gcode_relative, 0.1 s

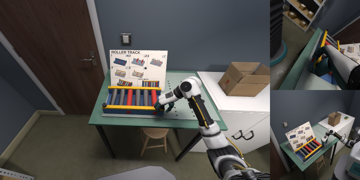R 415 -260 98, 0 0 -100, 25 97 0, 33, tips 16 23 124, 23 71 125, 6 71 125, -10 40 66, -21 39 60. Base. Camera 69 -21 654, 69 -14 -71, -20 -98 0

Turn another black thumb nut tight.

G91 G1 X12.3 Y-8.1 Z0.1 A0.0 B0.0 C0.0 S32.5
